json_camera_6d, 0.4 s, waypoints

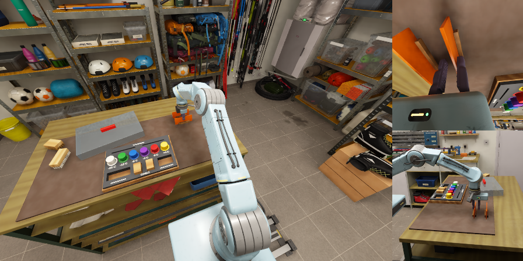R -84 -85 956, 0 70 71, 34 67 -66, 20. Base. Camera 672, 0 -70 -71
{"arm": {"position": [-0.084, -0.085, 0.956], "rotation": [0.940, -0.244, 0.240, 0.342, 0.668, -0.661], "gripper": 0.020}, "base": [0.000, 0.000, 0.000]}

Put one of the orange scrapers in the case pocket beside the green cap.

{"arm": {"position": [-0.084, -0.082, 0.958], "rotation": [0.940, -0.237, 0.247, 0.342, 0.662, -0.667], "gripper": 0.020}, "base": [0.000, 0.000, 0.000]}
